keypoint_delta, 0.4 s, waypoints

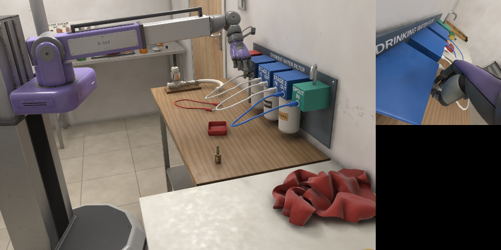R 213 424 1409, 9 100 2, 13 0 -99, 9, tips 16 35 122, 24 61 122, 6 59 122, -8 28 65, -17 31 56. Base. Camera 1415, -3 41 91, 100 6 0

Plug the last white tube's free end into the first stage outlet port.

R503500502500500491498500510t509548463i495470487m499473483r500500499l501499502 B500500500
